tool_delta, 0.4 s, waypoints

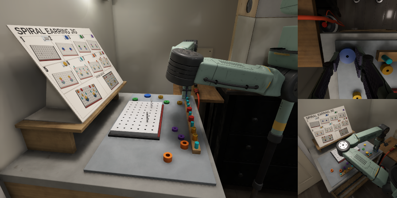R 200 314 833, 0 100 0, -15 0 -99, 34. Base. Camera 345, 0 38 92, 100 1 0

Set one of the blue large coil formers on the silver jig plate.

R485531457500500500467 B500500500
